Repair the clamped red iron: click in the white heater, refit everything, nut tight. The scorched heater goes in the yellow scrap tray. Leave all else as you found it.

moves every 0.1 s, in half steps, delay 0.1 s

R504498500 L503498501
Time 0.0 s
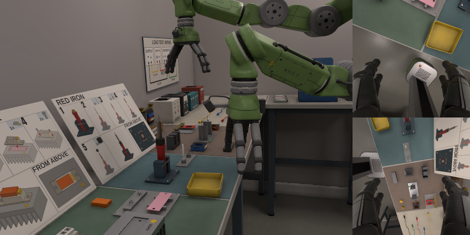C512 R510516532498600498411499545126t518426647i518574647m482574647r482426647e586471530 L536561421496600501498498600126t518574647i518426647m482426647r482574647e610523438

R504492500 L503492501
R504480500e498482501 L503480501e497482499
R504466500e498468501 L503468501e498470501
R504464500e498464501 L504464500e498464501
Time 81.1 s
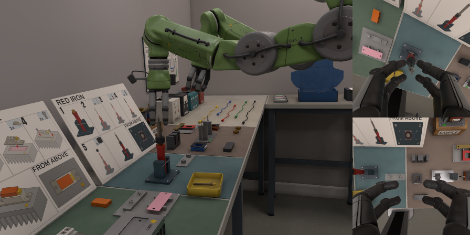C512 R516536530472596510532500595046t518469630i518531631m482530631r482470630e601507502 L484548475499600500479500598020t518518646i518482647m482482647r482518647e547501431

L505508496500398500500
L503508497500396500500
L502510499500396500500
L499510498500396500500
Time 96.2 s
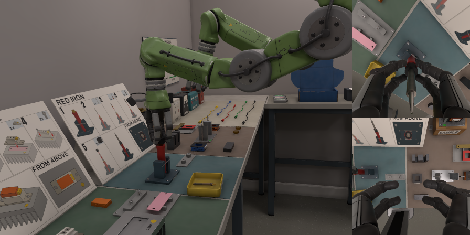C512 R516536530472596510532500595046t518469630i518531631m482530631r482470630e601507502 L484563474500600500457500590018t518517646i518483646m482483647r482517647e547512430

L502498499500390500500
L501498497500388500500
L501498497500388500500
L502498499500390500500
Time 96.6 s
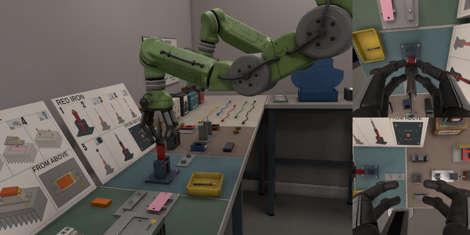C512 R516536530472596510532500595046t518469630i518531631m482530631r482470630e601507502 L484563474500600500405500533018t518517646i518483646m482483647r482517647e547515431

L502498499500390500500
L502498499500390500500
L502498499500388500500
L503500497500388500500
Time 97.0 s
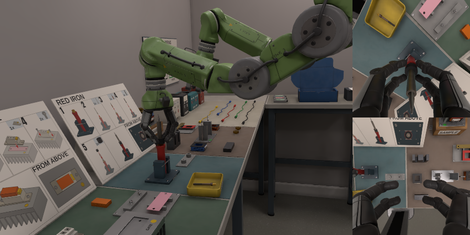C512 R516536530472596510532500595046t518469630i518531631m482530631r482470630e601507502 L484562475500600500410500456018t518517646i518483646m482483647r482517647e546517431

L501500497500390500500
L502498499500390500500
L502498499500390500500
L502498499500388500500
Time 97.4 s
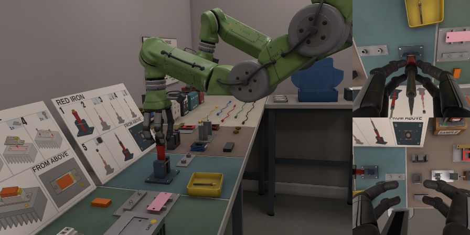C512 R516536530472596510532500595046t518469630i518531631m482530631r482470630e601507502 L484563475500600500468500405018t518517646i518483646m482483647r482517647e546518431

L501498497500388500500
L501498497500390500500
L501498497500390500500
L504500499500388500500
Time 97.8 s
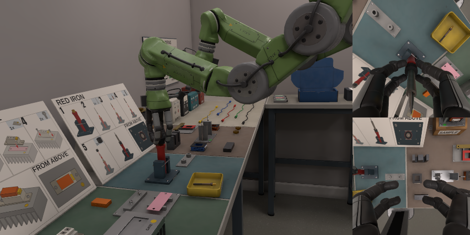C512 R516536530472596510532500595046t518469630i518531631m482530631r482470630e601507502 L484563474500600500545500411018t518517646i518483646m482483647r482517647e546519431

L502498499500388500500
L502498499501390502500
L501498497501390502500
L504498499500396500500
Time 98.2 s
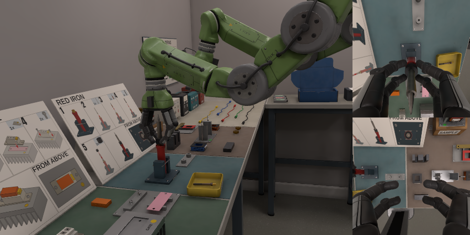C512 R516536530472596510532500595046t518469630i518531631m482530631r482470630e601507502 L484563475500600500595500470018t518517646i518483646m482483647r482517647e545520432

L503498497500432500500
hold
hold
L502500499500500500500
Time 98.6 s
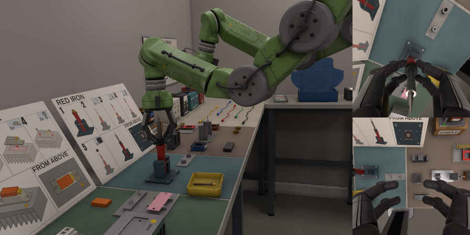C512 R516536530472596510532500595046t518469630i518531631m482530631r482470630e601507502 L484563474500600500600500510018t518517646i518483646m482483647r482517647e545521432

hold
L502498499
Lt500498500i500502500m500503500r500497500
Lt500495500i500504500m500505500r500495500
L502498499500502500500i500504500m500505500r500495500
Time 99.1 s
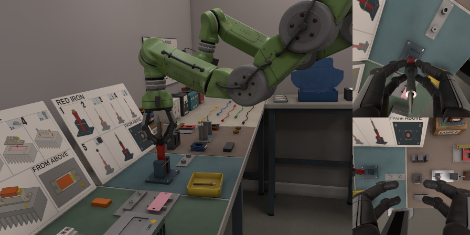C512 R516536530472596510532500595046t518469630i518531631m482530631r482470630e601507502 L484563474500600500600500510016t518516646i518484646m482485647r482516647e545521432

Lt500495500i500504500m500506500r500495500
L502498499500504500500t500495500i500504500m500506500r500495500
Lt500495500i500504500m500506500r500495500
L501498497500508500500t500495500i500504500m500501499r500494499
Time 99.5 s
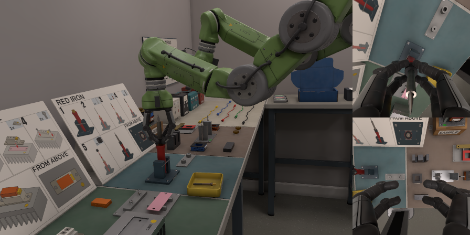C512 R516536530472596510532500595046t518469630i518531631m482530631r482470630e601507502 L484563475500600499600500508004t519509647i518489646m482490648r482510647e545520432

L501498497500526500500t500501500i500505500m500500499r500494499
L501500497500550500500i500505500
L502500499502576499500i500505500
L502500499502598499500t500494498i500503498m500505498r500495497
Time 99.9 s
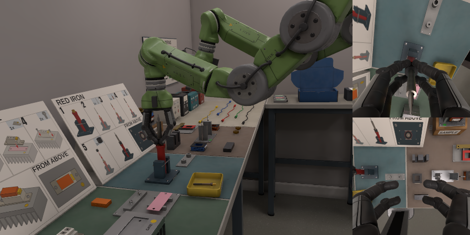C512 R516536530472596510532500595046t518469630i518531631m482530631r482470630e601507502 L484563475500600499599500483002t519510647i518492647m482490647r482508647e545520432

L504500499500608500500t500491497i500508495m500510496r500490495
L502498499500610500500t500489496i500513493m500514494r500485493
L502498499500610500500i500514493
L502498499500610500500i500512495r500487494
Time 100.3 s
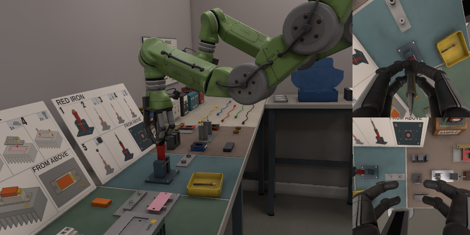C512 R516536530472596510532500595046t518469630i518531631m482530631r482470630e601507502 L484563474500600500560500420000t519505646i518493646m482493646r482506646e546520432

L502498499500610500500
L502498499500612500500
L502498499500612500500t499492496i500513494r500487494
L502498499500610500500
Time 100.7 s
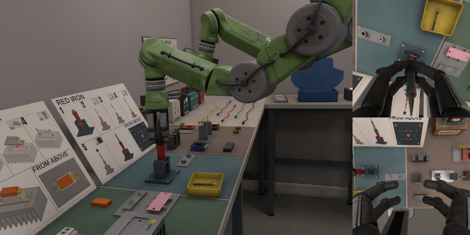C512 R516536530472596510532500595046t518469630i518531631m482530631r482470630e601507502 L484563474500600500485500401000t519505646i518492646m482493646r482506646e546519431

L504498499500610500500
L504498499500610500500
L502498499500610500500
L502498499502610499500
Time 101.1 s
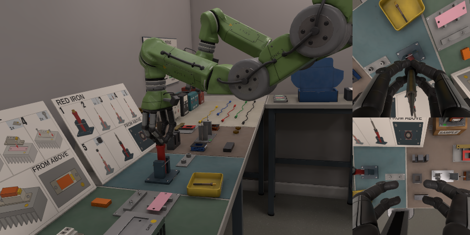C512 R516536530472596510532500595046t518469630i518531631m482530631r482470630e601507502 L484563475500600500414500449000t519505646i518492646m482494645r482506646e546517431

L501498497500612500500m500511495
L501498497500612500500
L502498499500610500500
L502498499500610500500
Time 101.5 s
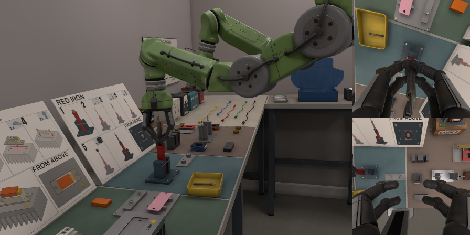C512 R516536530472596510532500595046t518469630i518531631m482530631r482470630e601507502 L484563475500600500401500516000t519505645i518492646m482494645r482506646e546515431

L504498499500610500500
L501498497500610500500
L502498499500610500500
L501498497500610500500
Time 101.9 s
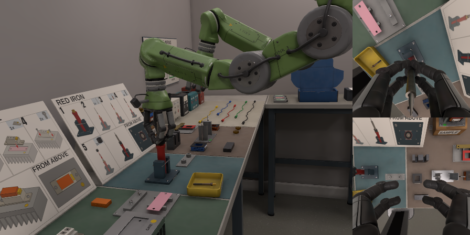C512 R516536530472596510532500595046t518469630i518531631m482530631r482470630e601507502 L484563475500600499441501581000t519505645i518492646m482494645r482506646e547513431

L501498497502610499500
L501498497502610499500
L501498497501612502500
L502498499501612502500
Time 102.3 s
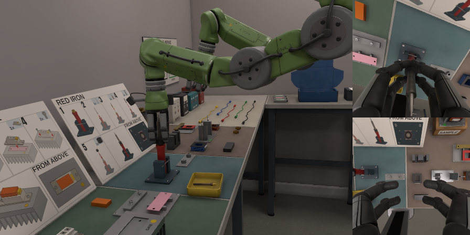C512 R516536530472596510532500595046t518469630i518531631m482530631r482470630e601507502 L484563474500600500516500599000t519505645i518493646m482494645r482506646e547511430

L502498499500610500500
L501498497500602500500
L501498497500566500500
L502498499500526500500
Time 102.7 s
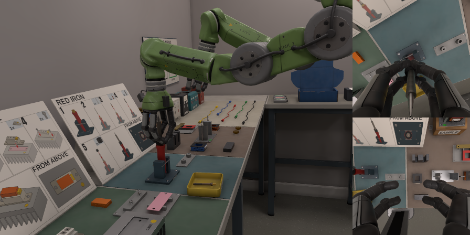C512 R516536530472596510532500595046t518469630i518531631m482530631r482470630e601507502 L484563474500600500579500562000t519504645i518493646m482494645r482506646e547508430

hold
hold
L501498497500496500500i500512494
L501498497500490500500t499498498i500507496m500505497r500492496
L502498499500476500500t499506500i500498499m500496500r500503499
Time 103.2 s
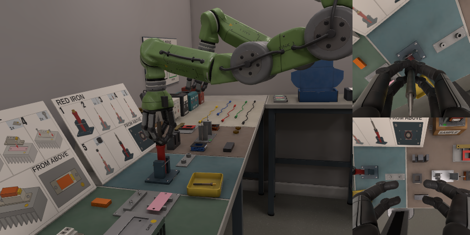C512 R516536530472596510532500595046t518469630i518531631m482530631r482470630e601507502 L484563474500600500581500558000t519504645i518493646m482494645r482506646e547508430

L502496499500456500500t499511501i500492501m500490501r500510500
L502496499500428500500t499511501i500490501m500490501r500511500
L502498499500404500500t500509501i500490501m500490501r500510501
L503500497500392500500t500503501i500496501m500496501r500505501
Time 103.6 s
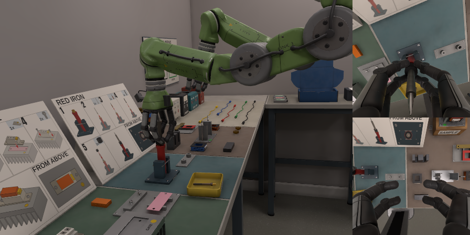C512 R516536530472596510532500595046t518469630i518531631m482530631r482470630e601507502 L484563475500600500559500580011t518514646i518487646m482487646r482513646e547509430

L501500497501390502500i500499500m500499500r500501500
L502498499501390502500t500499500i500501500r500499500
L504498499500388500500
L504498499500388500500
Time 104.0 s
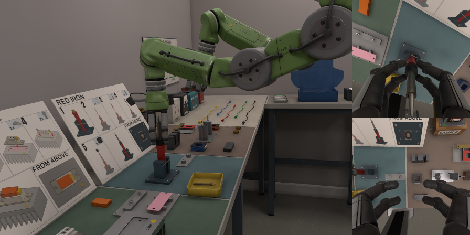C512 R516536530472596510532500595046t518469630i518531631m482530631r482470630e601507502 L484563475500600500486500599018t518517647i518483647m482483647r482517646e547512430

L501500497500388500500
L502500499500390500500
L501498497500390500500
L502498499500390500500
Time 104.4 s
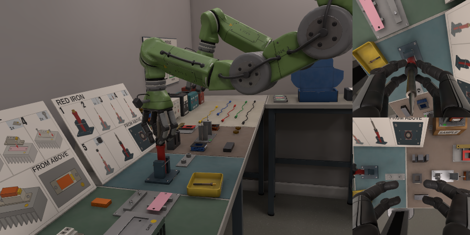C512 R516536530472596510532500595046t518469630i518531631m482530631r482470630e601507502 L484563474500600500419500559018t518517647i518483647m482483646r482517646e547514431

L502498499500388500500
L502500499500388500500
L501498497500390500500
L501498497500390500500
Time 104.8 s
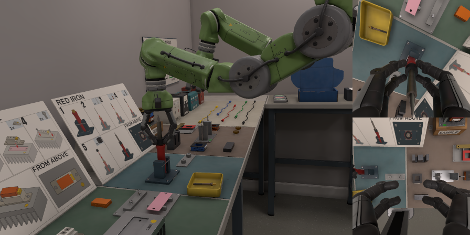C512 R516536530472596510532500595046t518469630i518531631m482530631r482470630e601507502 L485563475500600500401500484017t518517647i518483647m482483646r482516646e546516431

L504500499500388500500
L502498499500388500500
L502498499500390500500
L501498497500390500500
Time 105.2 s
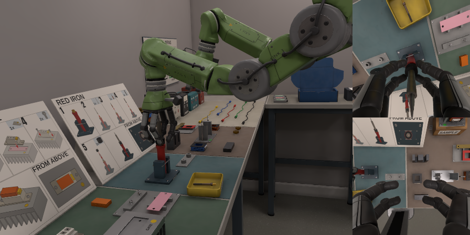C512 R516536530472596510532500595046t518469630i518531631m482530631r482470630e601507502 L484563475500600500451500413017t518517647i518483647m482483646r482516646e546518431

L501498497500390500500
L502498499500388500500
L502500499500388500500
L502498499500390500500
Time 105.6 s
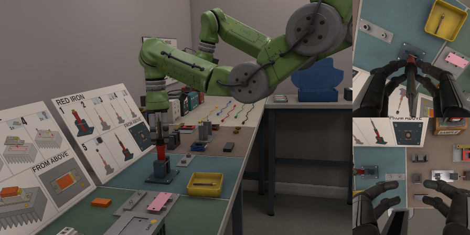C512 R516536530472596510532500595046t518469630i518531631m482530631r482470630e601507502 L484563474500600500518500402017t518517647i518483647m482483646r482516646e546519431

L503498497500390500500
L501498497501388502500
L501500497501388502500
L502498499500390500500
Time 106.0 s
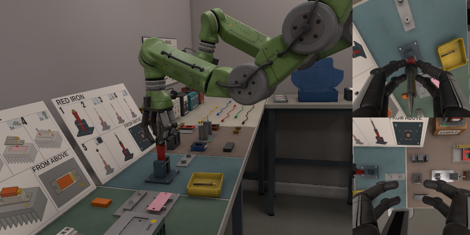C512 R516536530472596510532500595046t518469630i518531631m482530631r482470630e601507502 L484563474500600500583500444017t518517647i518483647m482483646r482516646e546520431

L502496499500396500500
L502498499500434500500
L504500499500474500500
hold
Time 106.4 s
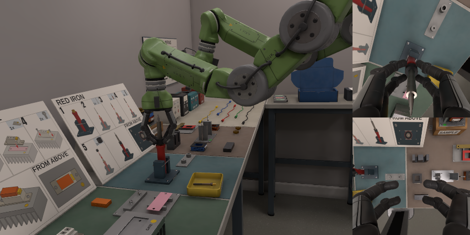C512 R516536530472596510532500595046t518469630i518531631m482530631r482470630e601507502 L484563475500600500600500508017t518517647i518483647m482483646r482516646e545520432

hold
Lt500497500i500503500m500502500r500498500
L501498497500502500500t500495500i500505500m500505500r500495500
Lt500495500i500505500
L502498499500504500500t500495500i500505500m500505500r500495500
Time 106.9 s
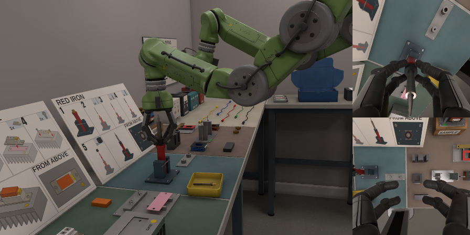C512 R516536530472596510532500595046t518469630i518531631m482530631r482470630e601507502 L485563474500600500600500509013t518514647i518485647m482485646r482515646e545521432

L502498499t500495500i500505500m500505500r500495500
L502498499501508502500t500495500i500505500m500505500r500495500
L501498497501526502500t500495500i500506500m500505500r500495500
L503498497500550500500t500495500i500500499m500506500r500500499
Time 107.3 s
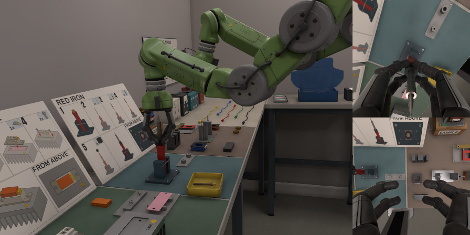C512 R516536530472596510532500595046t518469630i518531631m482530631r482470630e601507502 L484563475500600500600500506003t518509647i518490647m482489647r482510647e545521432

L501500497500578500500t500498499i500504499m500503499r500496499
L502500499500600500500t500494497i500510496m500509496r500490496
L502500499500612500500t499493496i500514494m500511494r500487495
L504498499500616500500t499492496i500514494m500511494r500487494
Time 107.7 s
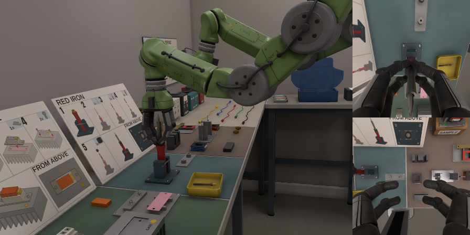C512 R516536530472596510532500595046t518469630i518531631m482530631r482470630e601507502 L484563475500600500590500456000t519506647i518492647m482493647r482508647e546520431

L504498499500616500500t499491496i500514493m500512494r500486494
L502498499500616500500i500515493m500513494
L504498499500614500500
L504498499500614500500
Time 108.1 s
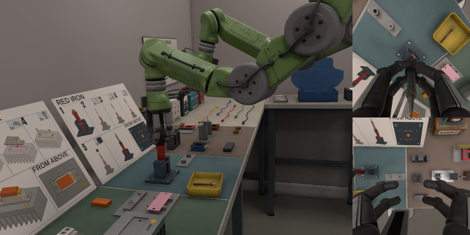C512 R516536530472596510532500595046t518469630i518531631m482530631r482470630e601507502 L484563475500600500529500404000t519505646i518493646m482494646r482506646e546519431

L502498499500616500500
L503498497500616500500
L503498497500614500500
L502498499500614500500
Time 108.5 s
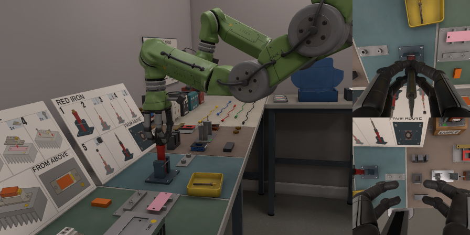C512 R516536530472596510532500595046t518469630i518531631m482530631r482470630e601507502 L484563475500600500441500419000t519505646i518493646m482494646r482506646e546518431

L502498499500616500500
L501498497500616500500
L501498497500616500500
L502498499501614502500
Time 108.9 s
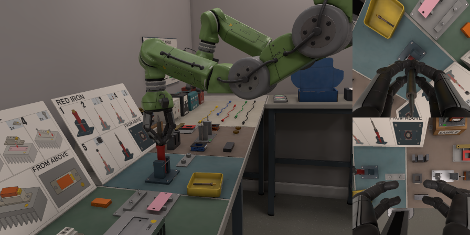C512 R516536530472596510532500595046t518469630i518531631m482530631r482470630e601507502 L484563475500600500403500478000t519505646i518493646m482494646r482506646e546516431

L502498499501614502500
L502498499500616500500
L502498499500616500500
L502498499500614500500
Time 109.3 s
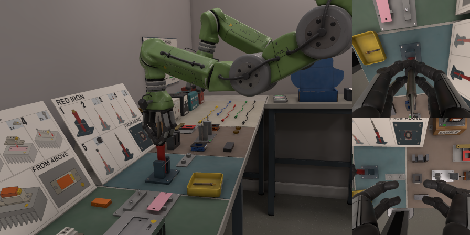C512 R516536530472596510532500595046t518469630i518531631m482530631r482470630e601507502 L484563474500600500417500556000t519505646i518493646m482494646r482506646e547514431

L502498499500606500500
L502498499500598500500t499493497i500513495m500510496r500489495
L502498499500588500500i500514494m500510495r500488494
L502498499500582500500t499495498i500512495m500507497r500490496
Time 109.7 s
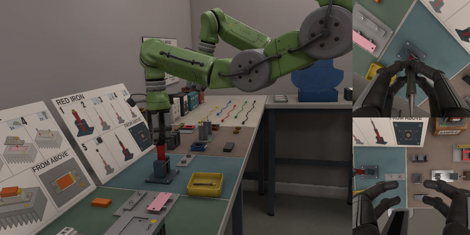C512 R516536530472596510532500595046t518469630i518531631m482530631r482470630e601507502 L484563474500600499479501598000t519504646i518492647m482496646r482507647e547512431

L501498497502576499500t499494497i500514494m500508496r500488495
L501498497502570499500i500512495r500490496
L502498499501566502500i500514494m500505498r500487495
L502498499501560502500t499496498i500516493m500505498r500484493
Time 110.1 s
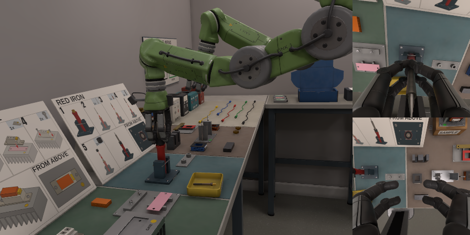C512 R516536530472596510532500595046t518469630i518531631m482530631r482470630e601507502 L484563474501600500532500595000t520500644i518492648m482501643r482508647e547510430

L502500499500556500500t499496498i500518491m500506497r500483492
L501502497500552500500i500517492
L501502497500546500500
L501500497500540500500m500505498
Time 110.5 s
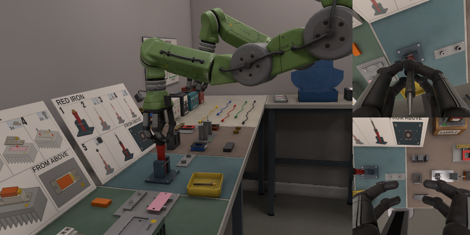C512 R516536530472596510532500595046t518469630i518531631m482530631r482470630e601507502 L485563475500600500567500574000t520498643i518492648m482502642r482511648e547509430

L499500498500524500500i500518491
L499500498500510500500
hold
hold
